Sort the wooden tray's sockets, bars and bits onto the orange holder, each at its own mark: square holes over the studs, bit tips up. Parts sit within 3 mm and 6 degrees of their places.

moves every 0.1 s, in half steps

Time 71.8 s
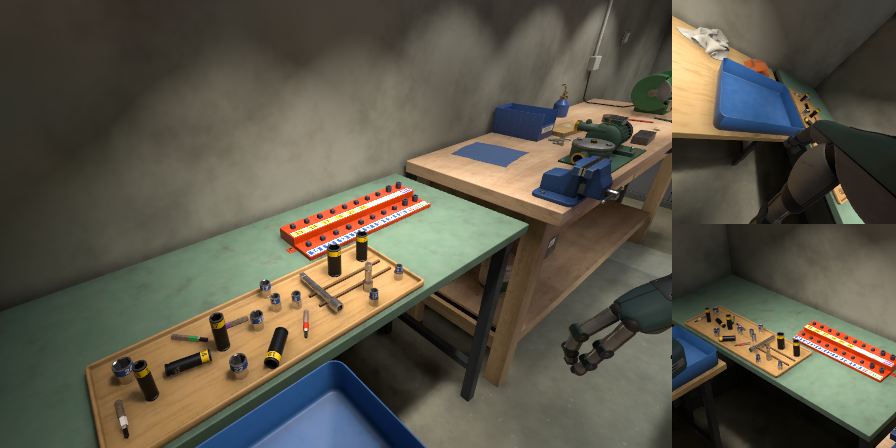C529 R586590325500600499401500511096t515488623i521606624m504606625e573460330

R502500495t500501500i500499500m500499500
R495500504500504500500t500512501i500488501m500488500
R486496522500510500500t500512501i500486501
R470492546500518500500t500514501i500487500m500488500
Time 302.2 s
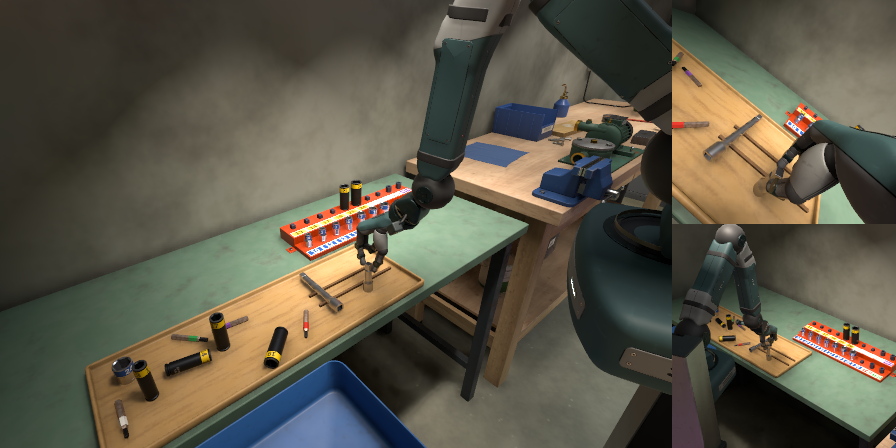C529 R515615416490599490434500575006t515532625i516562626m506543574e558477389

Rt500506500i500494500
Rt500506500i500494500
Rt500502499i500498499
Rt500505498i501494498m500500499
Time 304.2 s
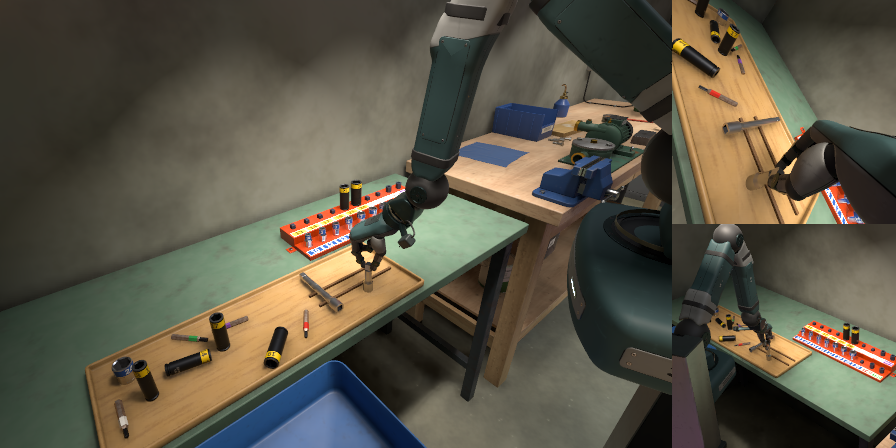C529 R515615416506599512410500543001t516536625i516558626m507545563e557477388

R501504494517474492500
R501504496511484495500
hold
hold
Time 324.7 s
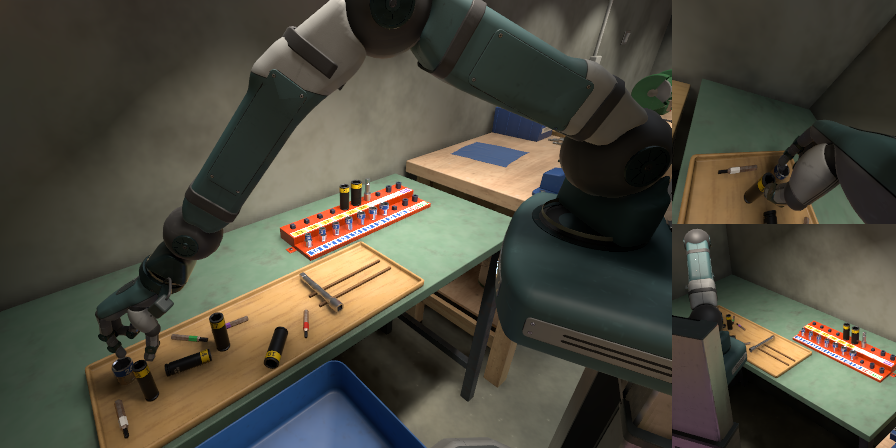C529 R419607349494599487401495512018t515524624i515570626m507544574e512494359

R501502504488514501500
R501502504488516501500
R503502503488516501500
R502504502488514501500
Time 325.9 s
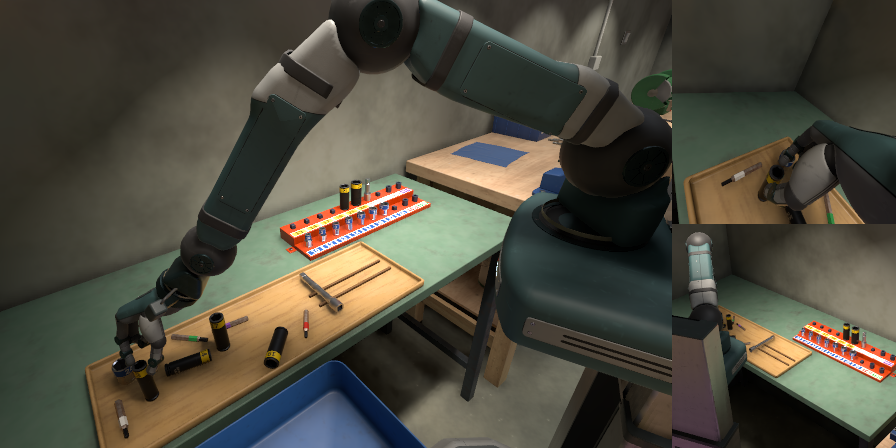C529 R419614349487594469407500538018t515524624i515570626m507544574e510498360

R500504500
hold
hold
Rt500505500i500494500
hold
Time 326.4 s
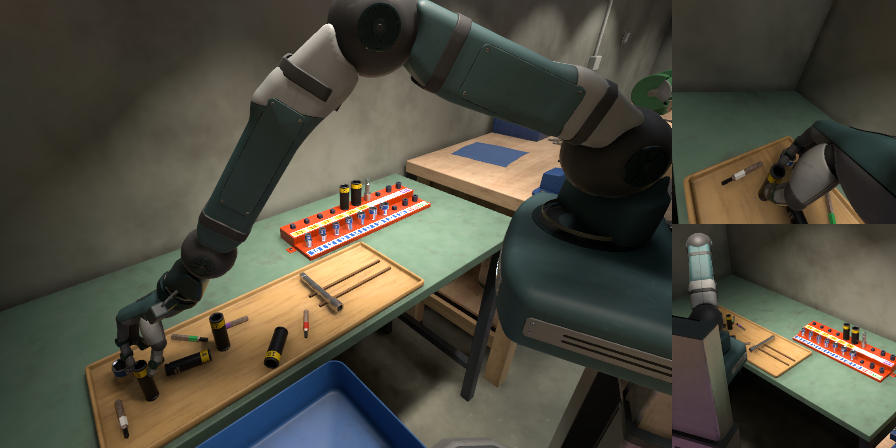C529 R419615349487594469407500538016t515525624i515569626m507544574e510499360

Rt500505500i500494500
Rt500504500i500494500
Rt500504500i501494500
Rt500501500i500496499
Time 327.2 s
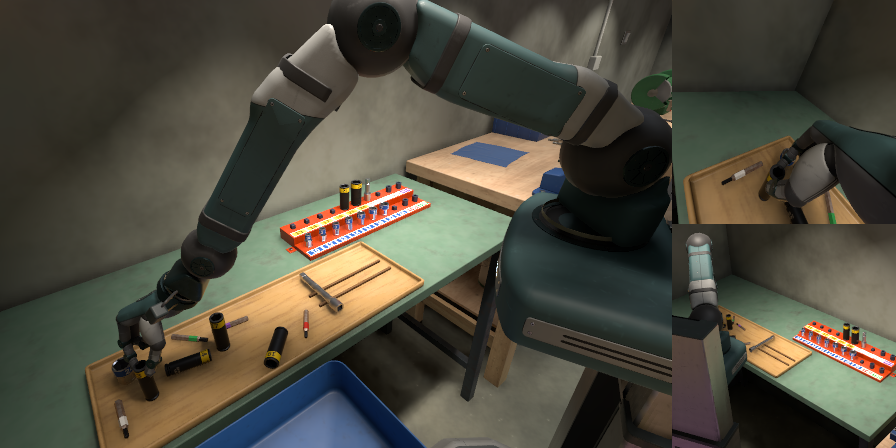C529 R419615349487594469407500538009t515529624i515561625m507544571e510499360

Rt500508499m500500497
hold
Ri501492498m500500497
R500500500503494497500
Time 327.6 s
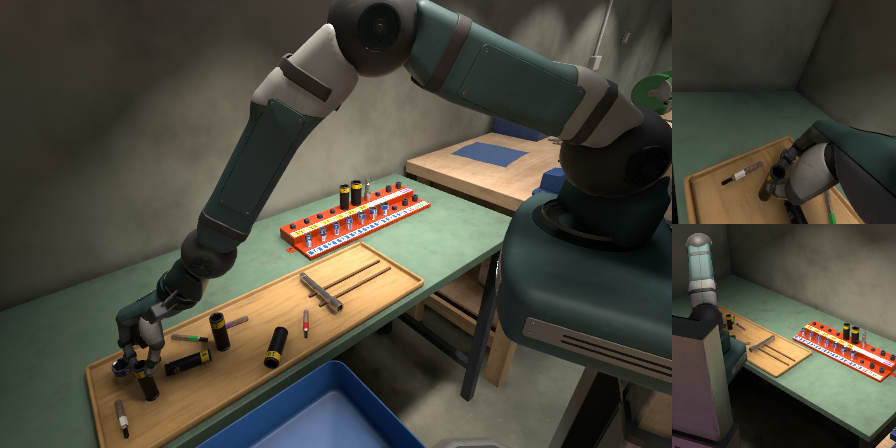C529 R419615349487594469407500538008t515530625i515562626m507544568e510499360

R500502498513484495500
R497502497519476494500
R497502497521474493500t500507498m500500498
R499504496521472495500
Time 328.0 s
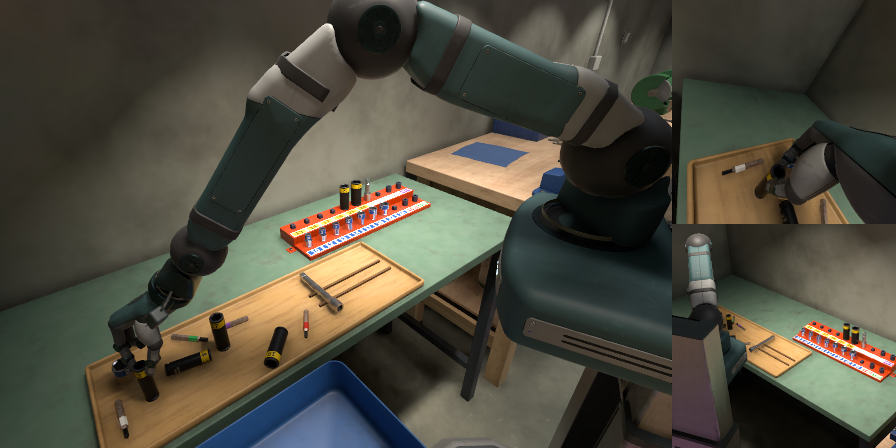C529 R419615349495598479403500523008t516530625i515562626m507544566e509499359

R499502496522472497500
R499502496520472498500
R499504496520472498500
R499504496520470500500
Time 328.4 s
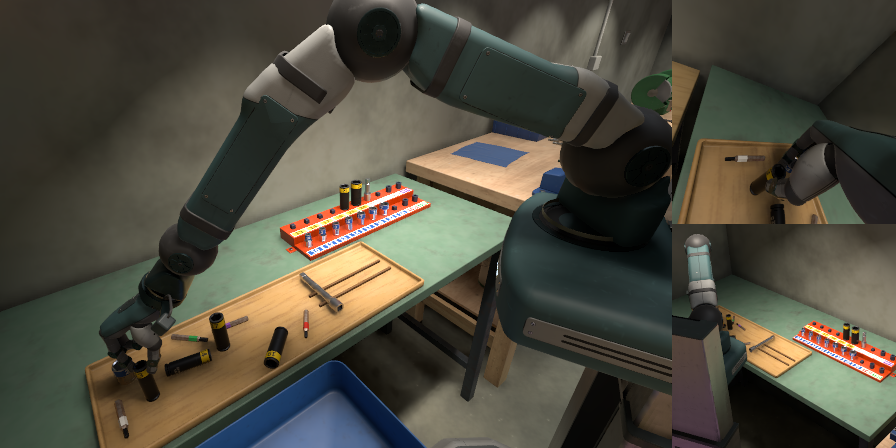C529 R419615349500600494400500503008t516530625i515562626m507544565e509500358

R501502496521470502500
R501502496521472501500
R501504496519472502500
R501504496519472504500
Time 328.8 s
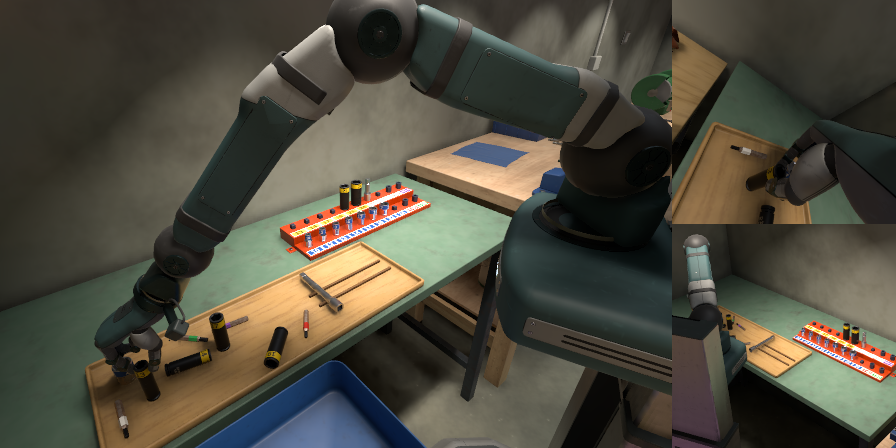C529 R419615349498600509402500482008t516530625i515562626m507544565e509500357

R501504496520472506500
R503504495520472506500
R503504495520472508500
R503504497516478507500
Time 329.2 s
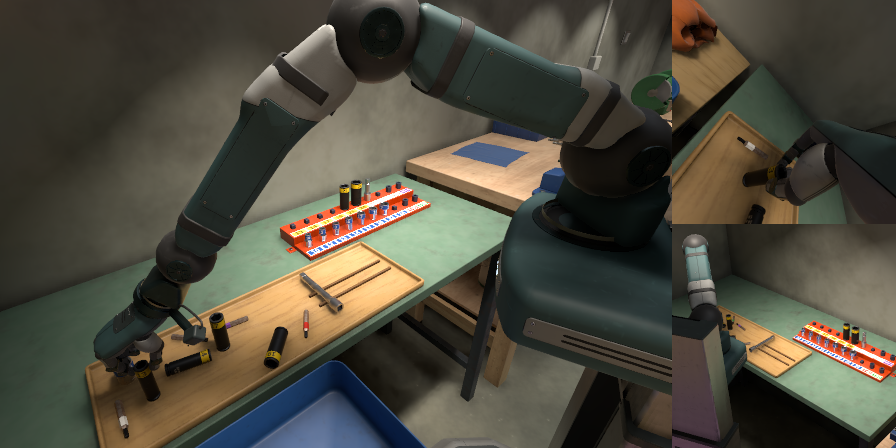C529 R419616349490597522407500462008t516530625i515562626m507544565e509500356

R502504498509488502500
hold
R500504500
hold
hold
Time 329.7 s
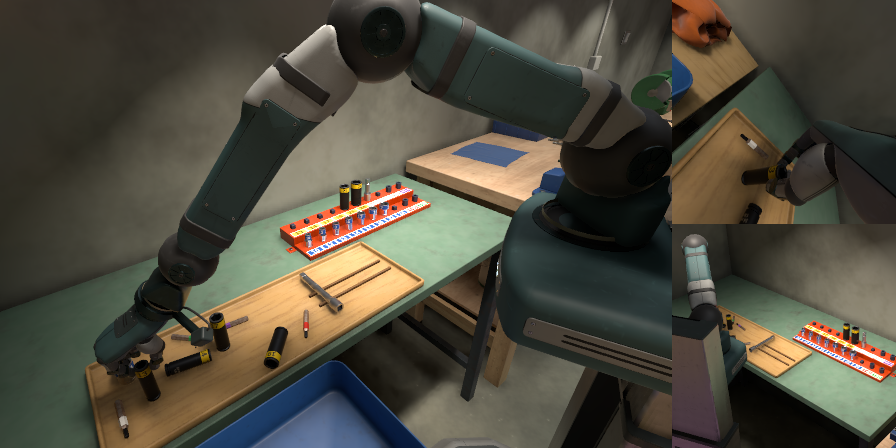C529 R419616348488596526410500457008t516530625i515562626m507544565e509500356

R500484500t499511497i502489497
R501464504t499512497i502488497m500501499
R507452523498506500500m500501498
R516452546498510500500t501512497
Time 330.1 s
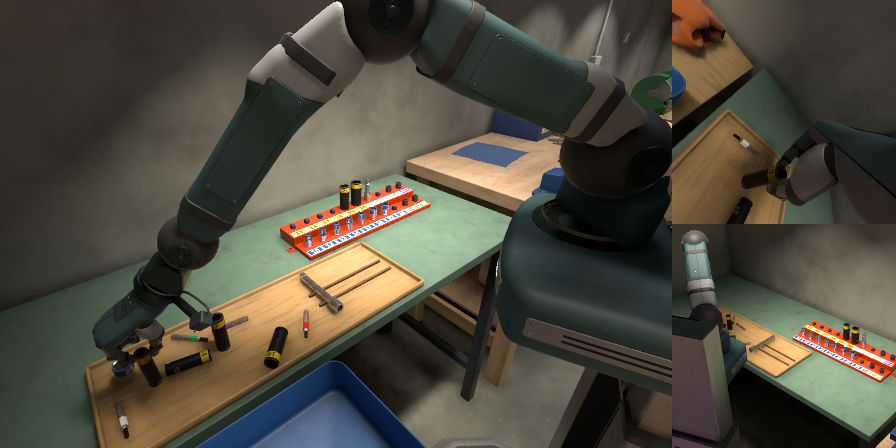C529 R420609351489596525409500460008t514530625i516561626m507545564e512495357

R522462563500512500500
R524474572500512500500
R525482576500514500500
R525484576500514498500
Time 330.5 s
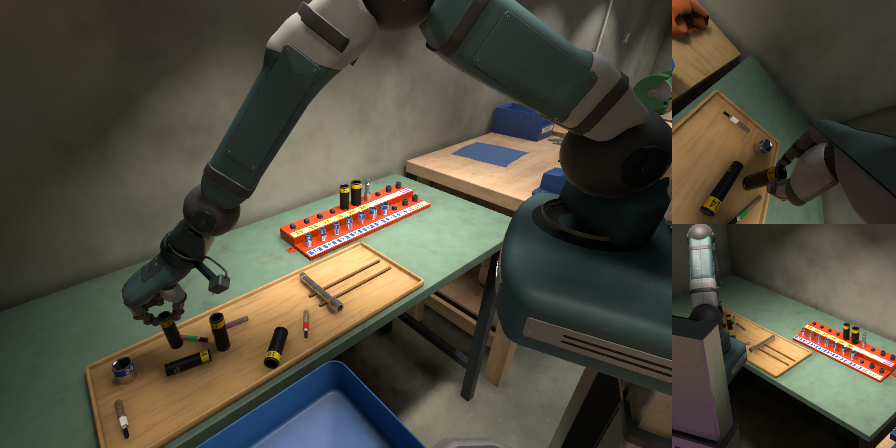C529 R425604366491596526405500468008t514530625i516561626m507545563e516488363

R528486578500514498500
R528490580500516500500
R529490586498518500500
R531492593500518498500
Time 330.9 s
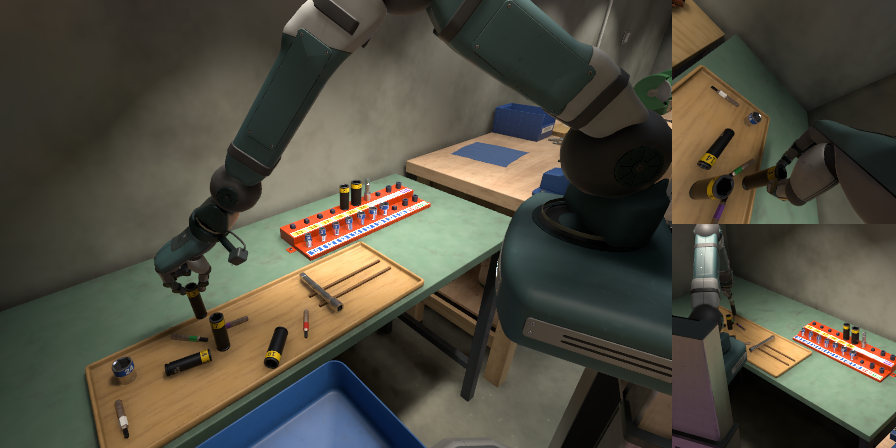C529 R431602383495597526402500480008t514530625i516561626m507545563e519484370

R535490601500520500500
R536490605500522500500
R538490606500522500500
R538490608500522498500t503512496
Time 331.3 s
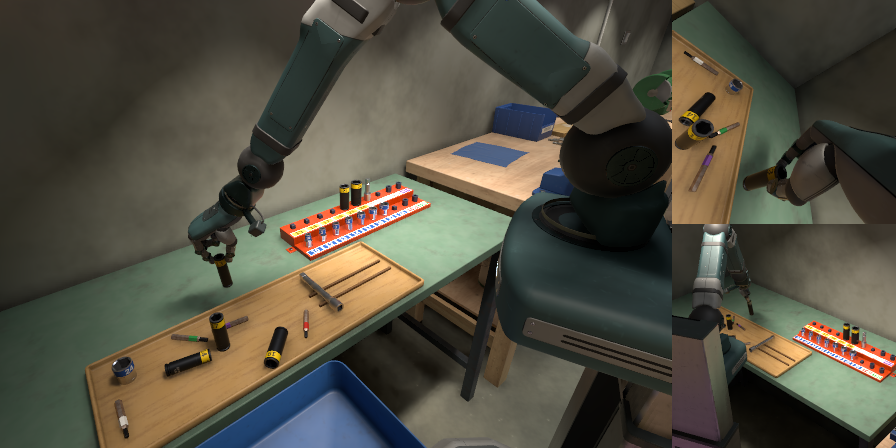C529 R439600404498597525400500495008t514530625i516561626m507545563e523481379

R538490608500522498500
R537490609500522500500
R537490609500522500500
R538488608500522500500
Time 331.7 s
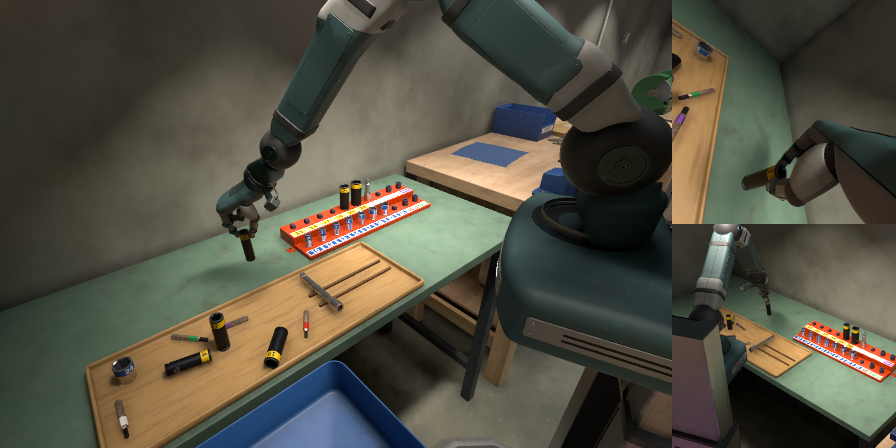C529 R447598426503597524401500511008t516530624i516562626m507545563e527480388

R538488606500522500500
R538490604500520500500
R533492595500518500500
R531492583500516500500t500511497
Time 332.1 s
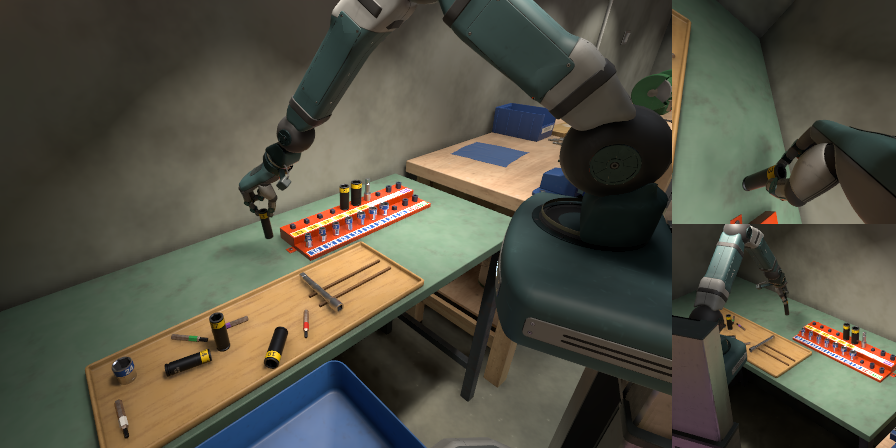C529 R454596446506597523403500525008t516530624i516562626m507545563e531481397

R529494575500516500500
R529496574500514500500
R529498574500514500500
R526500572500514500500
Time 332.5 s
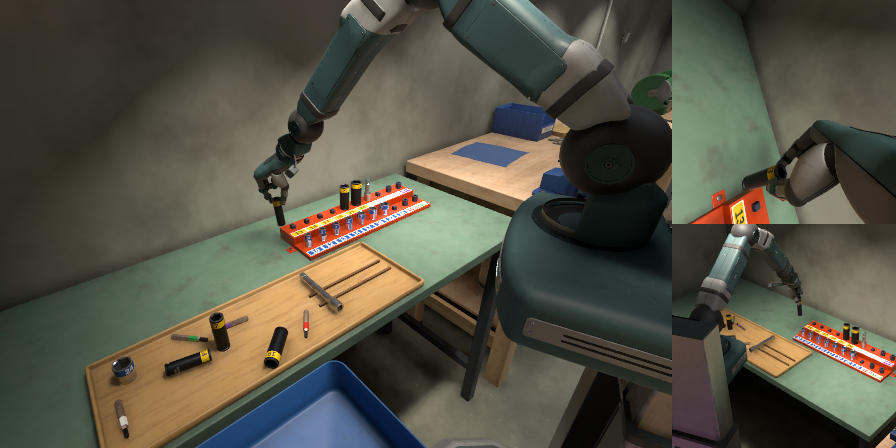C529 R459595461508597522407500535008t516530624i516562626m507545563e533482403

R526504570500514500500
R525512568500512500500
R521522559500510500500
R516532544500508500500
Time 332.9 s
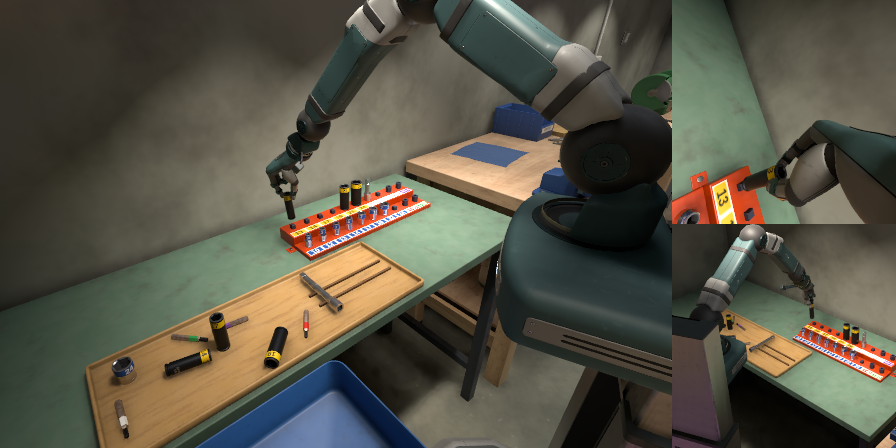C529 R464599474510597520410501543008t515530624i516562626m507545563e535487410

R509530523
R506522507
R502510502
hold
